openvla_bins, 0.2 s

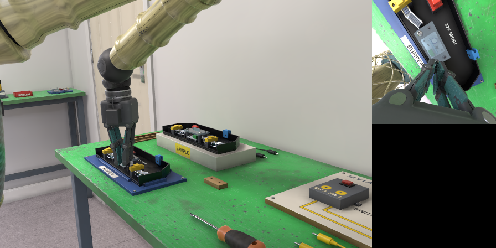R -159 82 983, 5 97 22, 97 1 -25, 8. Camera 350, -4 -97 -22

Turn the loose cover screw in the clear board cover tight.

123 127 131 131 202 145 0
